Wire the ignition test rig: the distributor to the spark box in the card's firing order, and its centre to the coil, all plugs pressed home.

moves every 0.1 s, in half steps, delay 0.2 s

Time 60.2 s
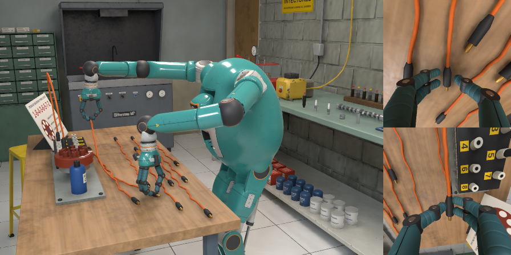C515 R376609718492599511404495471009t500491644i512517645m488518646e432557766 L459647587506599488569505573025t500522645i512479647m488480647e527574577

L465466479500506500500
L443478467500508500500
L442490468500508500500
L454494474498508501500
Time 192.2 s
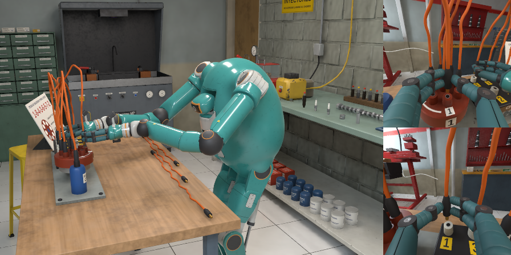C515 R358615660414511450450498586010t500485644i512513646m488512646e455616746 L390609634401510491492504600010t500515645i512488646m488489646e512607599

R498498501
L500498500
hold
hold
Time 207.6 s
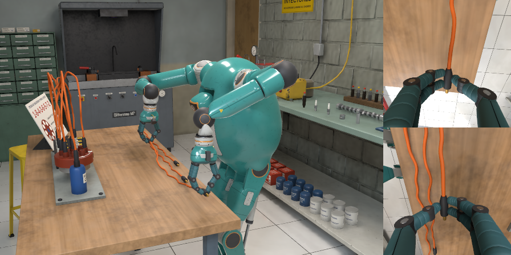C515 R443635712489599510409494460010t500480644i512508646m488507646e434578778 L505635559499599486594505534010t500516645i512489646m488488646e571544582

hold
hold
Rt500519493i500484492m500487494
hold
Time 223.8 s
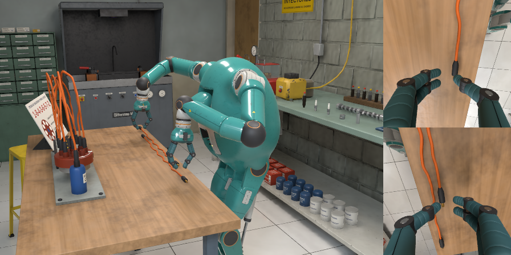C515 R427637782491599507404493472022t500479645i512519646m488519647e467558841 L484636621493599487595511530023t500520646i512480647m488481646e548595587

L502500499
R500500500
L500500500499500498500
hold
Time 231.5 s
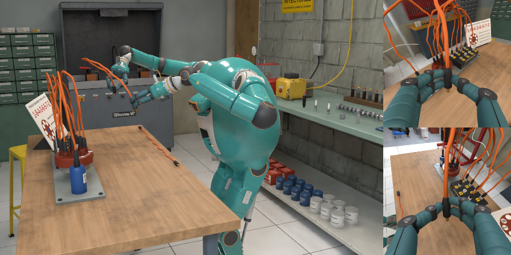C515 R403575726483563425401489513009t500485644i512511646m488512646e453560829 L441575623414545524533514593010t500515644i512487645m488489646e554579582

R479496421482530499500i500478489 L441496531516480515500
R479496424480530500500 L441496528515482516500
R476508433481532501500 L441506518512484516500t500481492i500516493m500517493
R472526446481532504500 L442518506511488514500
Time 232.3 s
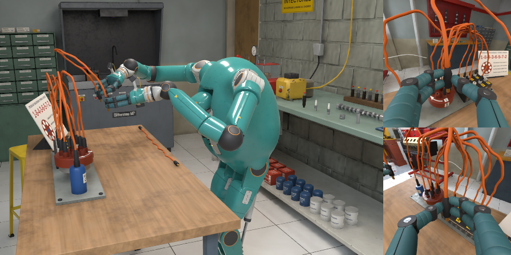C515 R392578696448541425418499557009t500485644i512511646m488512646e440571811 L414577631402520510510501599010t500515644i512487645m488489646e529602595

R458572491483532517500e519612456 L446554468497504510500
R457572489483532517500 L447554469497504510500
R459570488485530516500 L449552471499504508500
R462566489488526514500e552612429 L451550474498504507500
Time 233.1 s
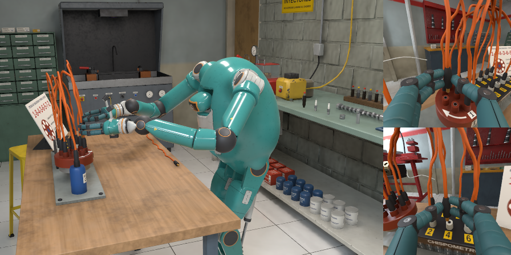C515 R374607691416513448448502585009t500485644i512511646m488512646e452617788 L392599619402509517517506598010t500515644i512487645m488489646e522604598

R476522488t500517492i500484492m500486494 L475522506i500514494
R486514491e506508481 L485516504
L493506500
hold
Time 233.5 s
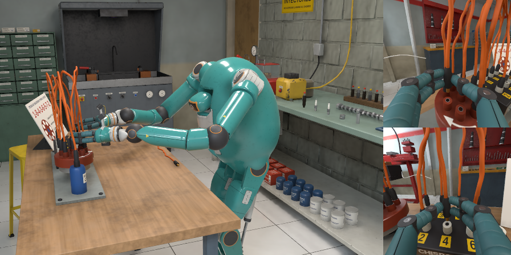C515 R368614688414511450450502586009t500485644i512511646m488512646e455621781 L384606620402508517517506598010t500515645i512487646m488489646e516602601

hold
hold
hold
hold
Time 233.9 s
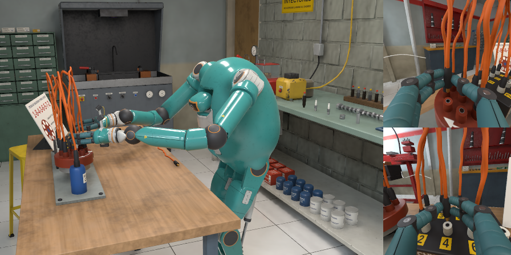C515 R367615687414511450450502586009t500485644i512511646m488512646e455622779 L383607620402508517517506598010t500515645i512487646m488489646e515602601

hold
R503504500502502499500 L504516499
R507508500505502496500 L509532498
R504514499 L506530498
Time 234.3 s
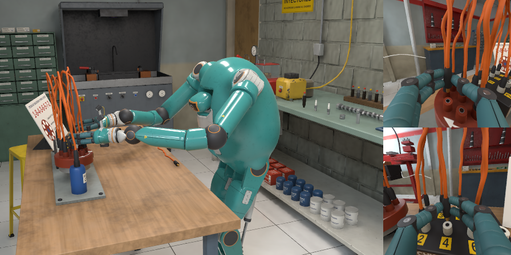C515 R367615687414511450450502586009t500485644i512511646m488512646e455622779 L383607620402508517517506598010t500515645i512487646m488489646e515602601

R496512498 L497518500
R495514496 L494514502
R496514498 L494514502
R497516500 L497514500
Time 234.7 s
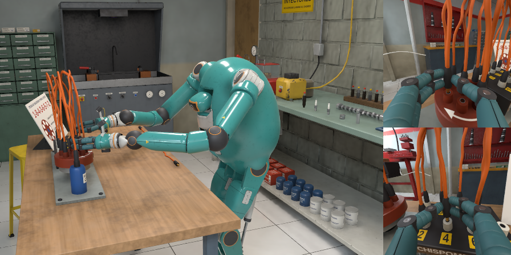C515 R368617687414513451451501587009t500485644i512511646m488512646e456622779 L384612619402508517517506598010t500515645i512487646m488489646e516604602

R500516500 L500518500
R500514500 L500516500t500480490i500516493m500516493
Rt500520491i500482491m500483493 L499514498t500477488i500518491m500518491
Rt500523489i500480490m500481491 L499508498502500499500t500475486i500520490m500520490
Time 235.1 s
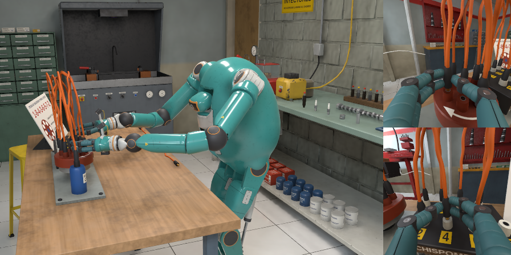C515 R367620687414512451450501587009t500485644i512511646m488512646e457623778 L384614620402507517518506598010t500515645i512487646m488489646e515604602

Rt500525487i500478489m500479490 L499506498
hold
R500504500 L499508498t500476487
R498512501 L499514498
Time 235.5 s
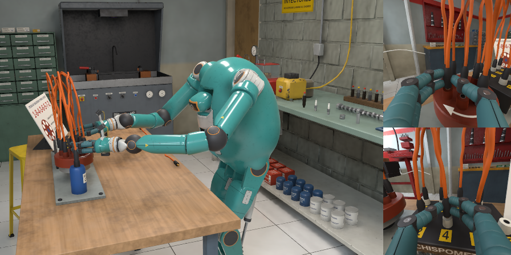C515 R367621687414513451451501587009t500485644i512511646m488512646e457624778 L384615620402508517518506598009t500515644i512487646m488489646e515604603

R498518501 L500522500
R498524501 L499528498
R498528501500500497500 L499532498
R497534500e514516492 L499536498
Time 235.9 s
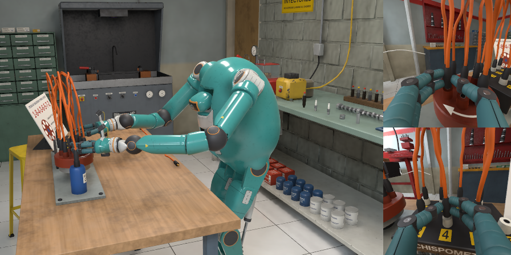C515 R367621687414512451450501587009t500485644i512511646m488512646e458624777 L384616620402507517518506598009t500515644i512487646m488489646e515604603

R497538500t500526486i500479490e519518489 L496540498
R498540501e515516494 L496536498
R497536500 L498540497
hold
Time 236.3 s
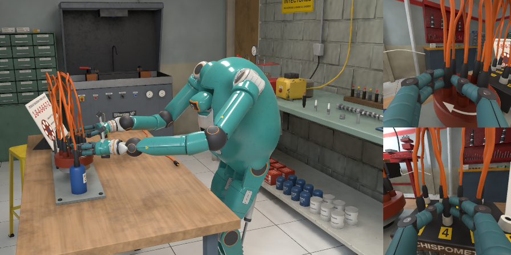C515 R367623687414511450450501587009t500485644i512511646m488512646e460626776 L384617620402505517518506598009t500515644i512487646m488488646e514604603

R497532500 L498536497
R498516501 L499518498
R498498501 L500500497
R498494501 L500496497
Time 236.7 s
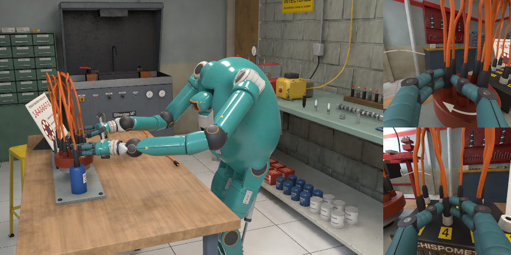C515 R367623687414510450450501587009t500485644i512511646m488512646e461626775 L384617620402505517518506598009t500514644i512487646m488488646e514604603

hold
R500500500 L500502497
R500504500t500524488i500481491m500481491 L500506497
R501506502t500518492i500485493m500486494 L500508497t500478489i500517493m500518492
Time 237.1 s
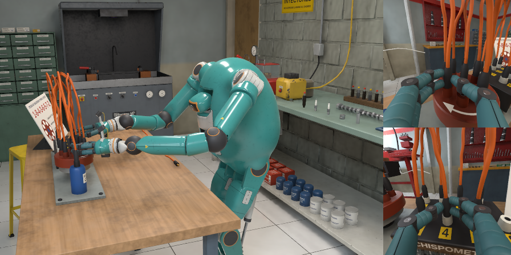C515 R367622687414513451450501587009t500485644i512511646m488512646e459626776 L384617620402508517518505598009t500515644i512487646m488488646e515605603

Lt500475487i500519491m500520491
Rt500520491i500484493m500485493
R500506500t500519491i500485493
Rt500514494i500489495m500489496 Lt500481490i500515493m500515493
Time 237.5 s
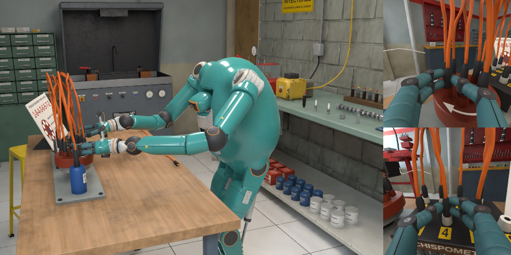C515 R367622687414513451450501587009t500485645i512511646m488512646e460626776 L384617620402508517518506598009t500515644i512487646m488489646e515605603

Rt500505499i500496499m500496499 Lt500493497i500505498m500505498
Rt500499500i500501500m500501500 Lt500501500i500499500m500499500
Rt500498500i500502500m500502500 L500508500t500502500i500498500m500498500
Rt500497499i500503499m500503499 Lt500502500i500497500m500497500
Rt500497500i500503500m500503500
hold
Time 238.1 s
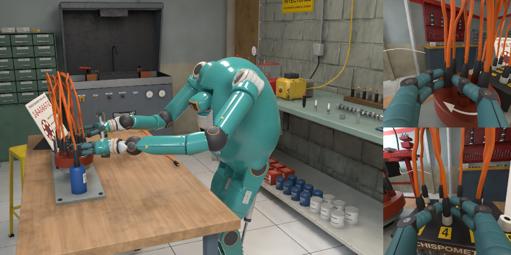C515 R367622687414513451450501587013t500483645i512513647m488514647e460626776 L384617620402508517518506598014t500517644i512485646m488487646e515604603

Rt500499500i500505500m500503500
R504502502m500503500 L503502500
R517498510 L518498497
R533492521t500500501e509506533 L535492494i500499500m500497500
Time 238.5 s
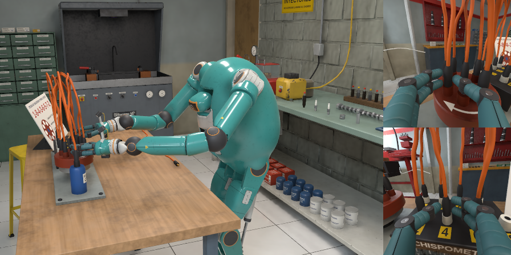C515 R367623687414513451450501587019t500480645i512516647m488517646e460626776 L384618620402508517517506598017t500519644i512483646m488485646e515605603

R550486540503498498500t500499501m500501500 L558486494498502497500t500501500i500498500
R557484557509494496500 L572484499492504493500t500501501m500497501
R549490573518488494500 L570490513488508487500t500502501i500498501m500498501e559480462
R537496584526484491500 L561498525484512482500
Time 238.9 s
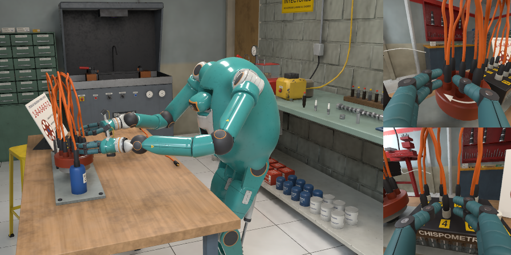C515 R374620692414514450450501587022t500480645i512519646m488519646e462627784 L391615619402509517518506598018t500519644i512483646m488483646e523607600

R529500590529482489500e480414627 L555502531481514477500m500499500
R528500591529480486500 L555504534479514475500
R526498593530480487500 L553502535479516475500
R527498594530480487500 L555504534478516474500
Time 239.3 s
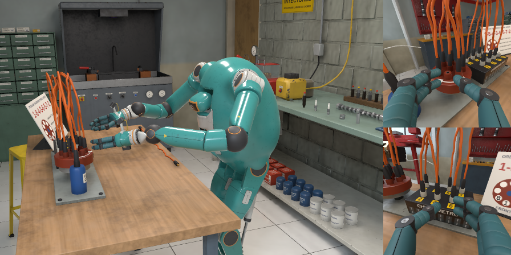C515 R383619709421527445441490580022t500479646i512519646m488519646e460616808 L406614623406524522526515595022t500520645i512481647m488481647e534600592

R526498593530482487500 L554502532478516474500
R526498593530482487500e516360575 L554502532479516475500
R526498593530480487500 L554502532479514475500
R526498593530480487500 L555502534480514473500
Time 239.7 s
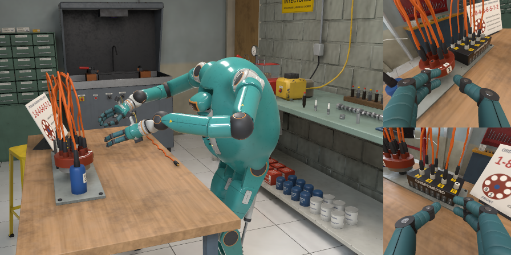C515 R389619730432547443429479567023t500479646i512519646m488519646e461591831 L418615630415545527540523589022t500520645i512481647m488481647e537587586

R527498590530482487500 L552502534479516475500
R525502591529482486500 L552508534479516475500
R527510590529482486500 L552514534478514474500e483470500
R528516591530480487500 L552520534478514474500e478476504
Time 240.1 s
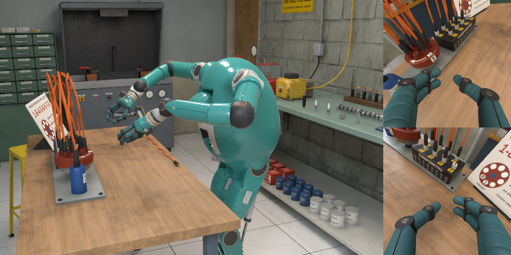C515 R396619750445565447418471550023t500479646i512519646m488519646e467561842 L430616637428564527554528579022t500520645i512481647m488481647e537577583

R528520591530480487500 L552524534479514475500e475486506
R528524591529480486500 L553528535479514475500
R528522589530480487500 L552526534479514475500
R528520589530480487500 L552526534478514474500
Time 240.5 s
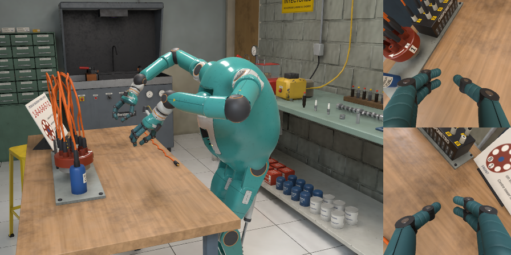C515 R402622771458580457410470532023t500479646i512519646m488519646e475546844 L442620645444580522567529568022t500520645i512481647m488481647e533572584

R527522590530482487500 L552526534478514474500
R527524590530482487500 L553526535479514475500
R528522589530482487500 L552526534479514475500
R529522590530480487500 L552528534479514475500
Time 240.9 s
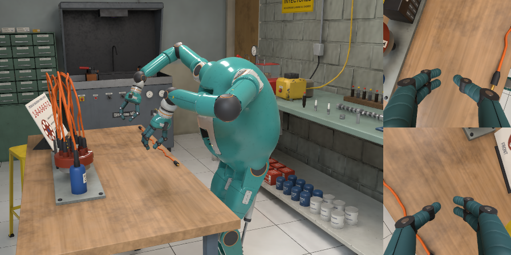C515 R408627791471591471404474512023t500479646i512519646m488519646e480538844 L454626652462592513579525556022t500520645i512481647m488481647e524572587

R527522590530482487500 L553528535479514475500
R527522590530482487500 L552528534478514474500
R527522587530482487500 L551526535478514474500
R526522585529482489500 L549526533482512476500e444510542
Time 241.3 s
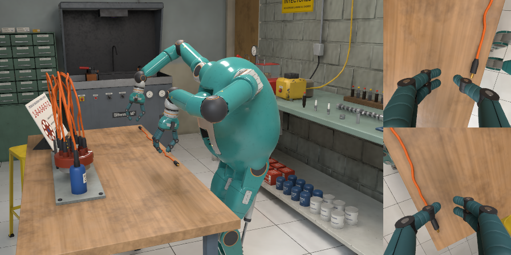C515 R414632811483598489402482493023t500479646i512519646m488519646e482535844 L466632659480598501588518544022t500520645i512481647m488481647e513575592

R520516567522486493500 L538520524486510481500e458508534
R514512546516492495500 L526514515489508488500
R507506522509496496500 L514508509495504494500
R504502505503498498500
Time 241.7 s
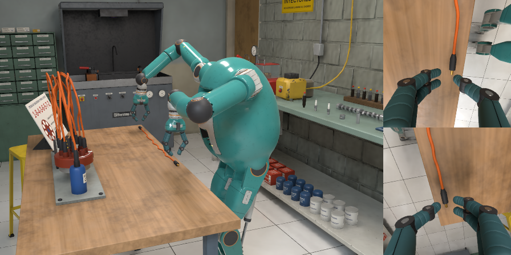C515 R420637829490599508403492477023t500479646i512519646m488519646e483534844 L477637665496599488594508534022t500520645i512481647m488481647e501577601

L500500500
R500500500
R499504498t500499500i500502500m500502500 L498502501t500502500i500498500m500498500
R496522488500492500500 L494520509500498500500
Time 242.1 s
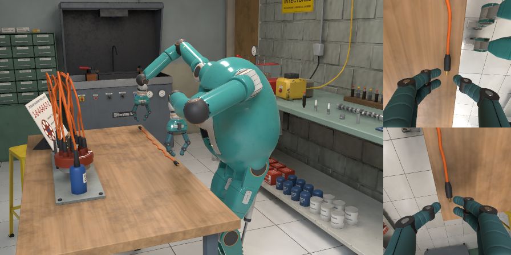C515 R421637832492599512403495475023t500479646i512519646m488519646e483534844 L479638667499599486595506532022t500520645i512481647m488481647e499578603

R495542479500486500500t500499500 L491538519499496498500i500499500
R495552484498488501500t500499500 L493546518499496498500
R497548492498494501500 L494544509
R499534496 L498534504
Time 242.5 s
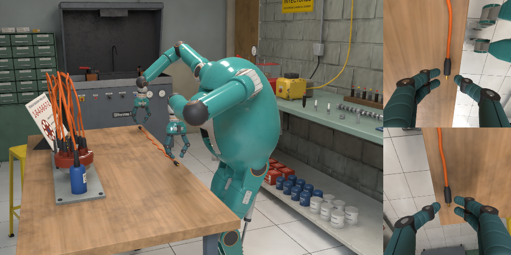C515 R420642830491599511405495470025t500479646i512521646m488521646e481538844 L478642669500599486594505533026t500522645i512479647m488479647e498581605

R500520497 L500522500
R500510500
R500510500500500500500
hold
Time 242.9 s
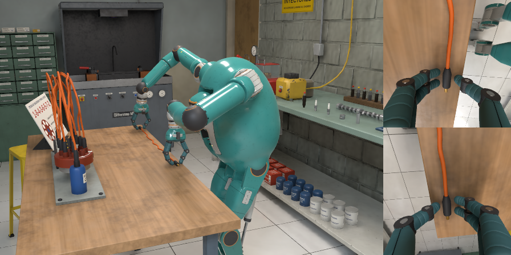C515 R420649829490599510406494467026t500478645i512521646m488521646e479544845 L477649670500599485594505534026t500522645i512479647m488479647e498586607

hold
Rt500503501i500496500m500495500 Lt500496501i500505500m500505500
hold
Rt500503501i500496500 Li500506500m500505500
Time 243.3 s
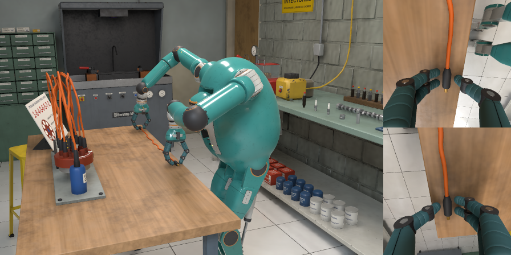C515 R420649829491599511406495467025t500479645i512521646m488521646e479544845 L477649670500599486594505534026t500522645i512479647m488479647e498586607

Rt500504500i500496500m500495500 Lt500495500i500506500m500505500
Rt500504500i500496500m500495500 L496508498t500495500i500506500m500505500
Rt500505500i500496500m500498500 Lt500494500i500506500m500500499
Ri500495500m500501500 Lt500495500i500506500m500499500
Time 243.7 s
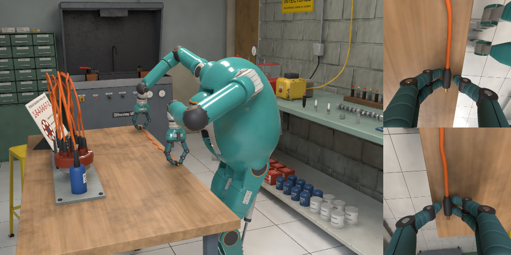C515 R421649829491599511406495467018t500481645i512516646m488515647e479544845 L478649670500599486594505534017t500519646i512485647m488485647e498586607

Rt500504500i500495500 Lt500494498i500505498m500505499
Rt500504499i500497499m500496499 Lt500484492i500513494m500514495
Rt500515493i500489495m500487495 Lt500475486i500521490m500521491
Rt500525487i500481491m500480491 Lt500473484i500523488m500522489
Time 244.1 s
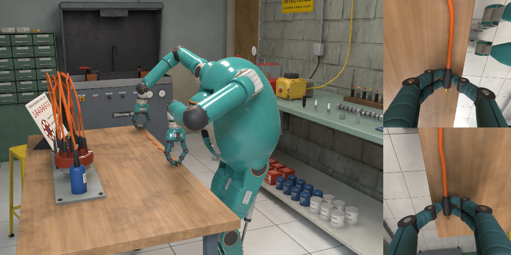C515 R420649829491599511406495467014t500483646i512513647m488515647e479544845 L477649670499599486594505534012t500516646i512486647m488486647e498586607

Rt500527485i500479489m500479490 Lt500474485i500523489
R500492497i500479490 L501492502t500474486
R502464493 L500464507
R503438490t500523488i500481491m500482492 L497438510t500477488i500521490m500520491
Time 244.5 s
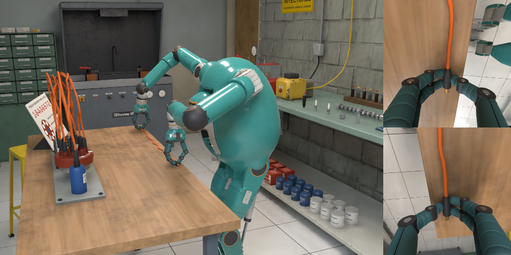C515 R420649829491599510406495467009t500485644i512512646m488512645e479544845 L477649670499599486594506534009t500514644i512487646m488488646e498586607

R507432490t500518492i500486494m500487495 L498432511t500482492i500517493m500515494
R506450491 L499450508t500480490i500519492m500517493
R502476496 L498476504t500482492i500517493m500515494
Rm500486494
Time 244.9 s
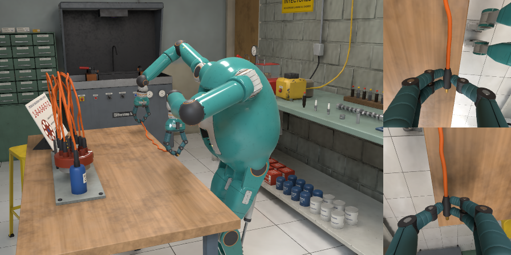C515 R421637827490599510406494467010t500485644i512512646m488512646e482536844 L477637672499599486594506534010t500514645i512487646m488488646e495581607

hold
hold
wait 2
L501502502
hold
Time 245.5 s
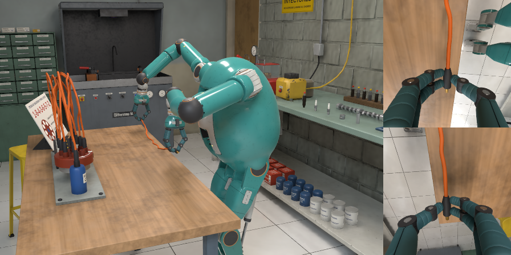C515 R421636827490599510406494467010t500485644i512512646m488512646e483534843 L476635672500599485594505534010t500515645i512487646m488488646e494579608

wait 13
R496488488496502501500 L495488494506500501500
R492472476490508503500 L488474484511500504500
R489452458482514503500 L480454473519502509500
R484436445475518503500 L474438465524504509500
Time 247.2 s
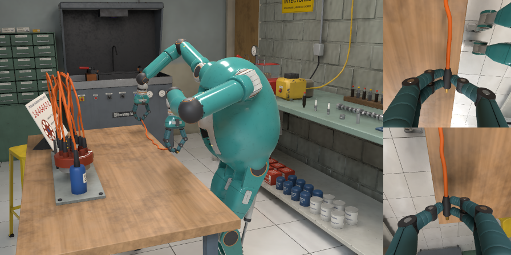C515 R421635826490599509406494468010t500485644i512512646m488512646e483533843 L476634672499599487594505534010t500515645i512487647m488488646e495578607

R480426435471520504500 L472426459527504510500e569452439
R478424434469522505500 L471424457530504510500
R480426433469522505500 L469424458530504513500
R480424433469524505500 L468424457530504513500t500481491i500518492m500517492
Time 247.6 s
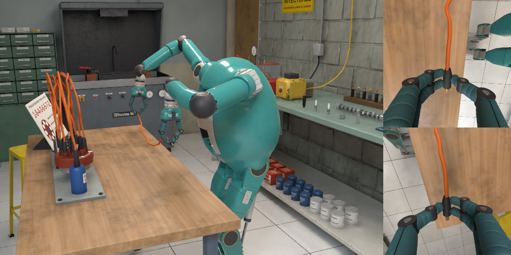C515 R417622814488599494403487482010t500485644i512512646m488512646e486529842 L471621665493600504594506533010t500515645i512487647m488488646e507570595

R480424433469522505500 L468424457531504512500t500482492i500517492m500516493
R480424433469522505500 L466424458531504512500
R478426434469522505500 L469426458528504511500t500481491i500518492m500517493
R478426434469522505500 L469426458528504511500t500482491i500517492m500516493
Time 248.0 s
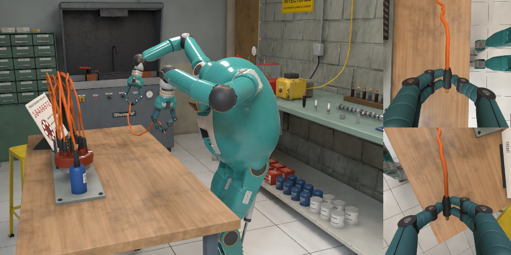C515 R412605799481595474402481503010t500485644i512512646m488512646e489526842 L464604656484595527595507532010t500515645i512487647m488488646e523564587

R480426433469522505500 L468426457528502511500
R480426430469522505500 L466428458530502513500t500482492
R479436424470522507500e489514506 L462436466528498511500
R477452418472524506500 L457452475527492510500t500481491i500518492m500517493
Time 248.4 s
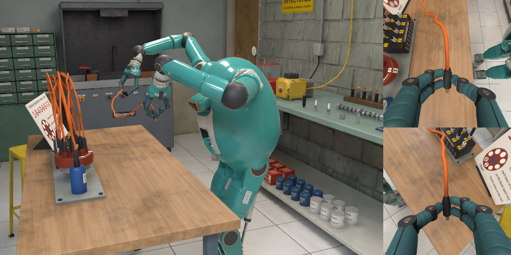C515 R408588784471586458405480524010t500485644i512512646m488512646e491525842 L457588647477585547595508531010t500515645i512487646m488488646e531561584

R475470409476524505500t500517492i500485493 L447468489524482509500t500482492i500517493m500515493
R475486402478524504500 L440484500520474507500
R474490397478524504500 L438490504519472509500
R474490397478526504500e397606479 L436492505519470509500t500481491i500518492m500516493
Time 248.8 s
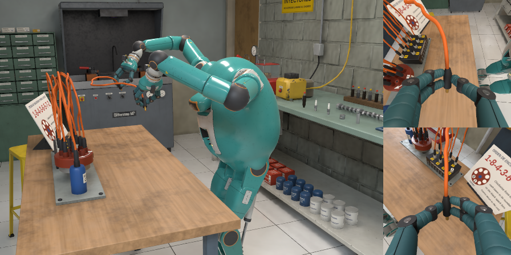C515 R403577765460575448412483545010t500485644i512512646m488512646e485531843 L447576642467572561592509539010t500515645i512487646m488488646e531563584

R471490397479528505500e399588455 L436494505520470507500i500517492e488508504
R472490394479526505500t500519492i500483493m500485494 L436492505520470507500i500518492
R473492393479526505500 L436492505519468509500t500478489i500520490m500518491
R473496400479526505500t500521490i500481491m500483492 L438496504519470509500t500475487i500522489m500521490
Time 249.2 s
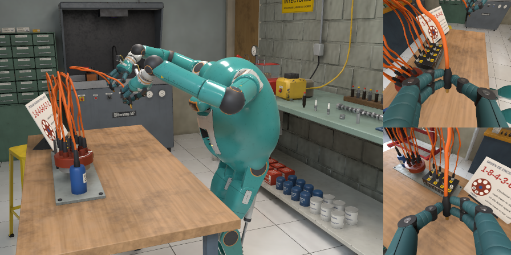C515 R397574742448566446422490562010t500485644i512512646m488512646e463552838 L432574643450561562580507559010t500515645i512487647m488488646e528566585

R469508414479522508500t500524488i500479490m500481491 L440506497520472510500t500474486i500523488m500522489
R461528434480518513500t500525486i500478488m500480490 L444520484518474514500
R452554466480512520500i500478489 L451544467516478518500
R444576492481506524500t500525487 L454562452514482522500
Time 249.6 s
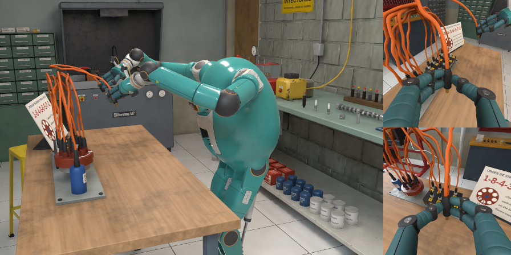C515 R390574720436555447435498576009t500485645i512512646m488512646e446565820 L418574643433548556565501576009t500515645i512488646m488488646e524569586

R440588507480504527500e526590511 L457572445515484524500
R440590510481504529500e531596505 L456572443513484525500t500480490i500519491m500517492
R440592510483502527500 L456574443512484523500t500481491i500518492m500516493
R440586507483502525500 L458570449511484522500t500482492i500517492
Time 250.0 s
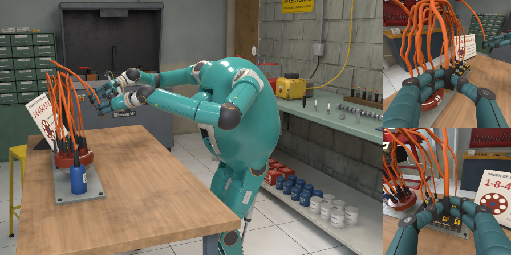C515 R379588716425536445441500580009t500486644i512512646m488512646e446582818 L407585633419531550553501585009t500515645i512488646m488488646e526583588

R448576501487502520500 L461566464509486516500t500479490i500519491m500517492
R455560493492502513500 L463554483506492511500t500477488i500521490m500519491
R463544487496502508500 L463540500502496506500t500478489i500520490
R470536483t500522489i500480490m500482492 L467534512501498502500t500482492i500516492m500515493
